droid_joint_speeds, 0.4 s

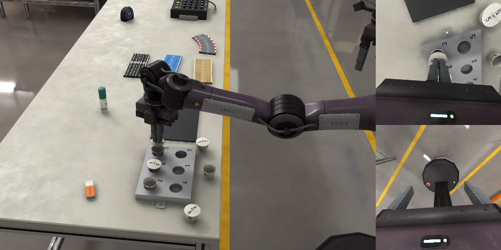R joints 143 16 -92 114 -78 52 -168, 307 9 257, 0 0 -100, 0 -100 0, 110. L joints 68 37 22 31 -32 -105 -76, 580 615 82, 0 0 -100, -91 -41 0, 2. Torso joints 648. Camera -151 1139 797, 60 -53 -60, -64 -77 3

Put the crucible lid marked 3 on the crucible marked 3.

[0.00, 0.00, 0.00, 0.00, 0.00, -0.01, 0.00, 0.00, -0.03, 0.00, 0.01, 0.00, 0.00, 0.03, 0.00, 1.00, 0.002]
